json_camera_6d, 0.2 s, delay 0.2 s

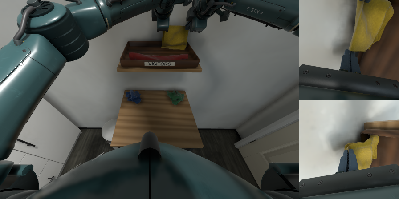R 189 -360 488, -8 -24 97, 0 97 24, 2. L 63 -361 486, 9 -24 97, 1 97 24, 2. Base. Head 0 48. Camera 596, 0 -67 -74
{"right": {"position": [0.189, -0.360, 0.488], "rotation": [0.997, -0.016, 0.080, -0.003, 0.971, 0.238], "gripper": 0.002}, "left": {"position": [0.063, -0.361, 0.486], "rotation": [0.996, 0.017, -0.093, 0.005, 0.971, 0.238], "gripper": 0.002}, "base": [0.000, 0.000, 0.000], "head": [0.001, 0.838]}

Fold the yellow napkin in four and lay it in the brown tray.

{"right": {"position": [0.189, -0.324, 0.490], "rotation": [0.997, -0.004, 0.082, -0.003, 0.996, 0.086], "gripper": 0.003}, "left": {"position": [0.063, -0.325, 0.488], "rotation": [0.995, 0.002, -0.095, 0.007, 0.996, 0.084], "gripper": 0.003}, "base": [0.000, 0.000, 0.000], "head": [0.003, 0.836]}
